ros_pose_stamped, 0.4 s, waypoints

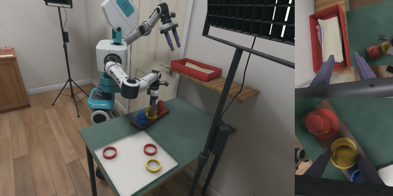R 322 -287 83, 0 -1 -100, -3 -100 1, 74. L 477 -128 490, 44 -19 -88, -80 -54 -28, 55. Base. Camera 120 -1281 723, 14 87 -48, 99 -12 8
right_pose: {position: {x: 0.3224, y: -0.2874, z: 0.0825}, orientation: {x: 1.000, y: -0.017, z: -0.001, w: 0.004}}
right_gripper: {position: 0.0737}
left_pose: {position: {x: 0.4766, y: -0.1279, z: 0.4901}, orientation: {x: -0.842, y: 0.481, z: -0.245, w: 0.025}}
left_gripper: {position: 0.0548}
base: {forward: 0.0000, left: 0.0000, turn_left: 0.000}

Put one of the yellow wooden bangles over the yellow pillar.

right_pose: {position: {x: 0.3229, y: -0.2883, z: 0.0494}, orientation: {x: 1.000, y: -0.017, z: 0.000, w: 0.003}}
right_gripper: {position: 0.0652}
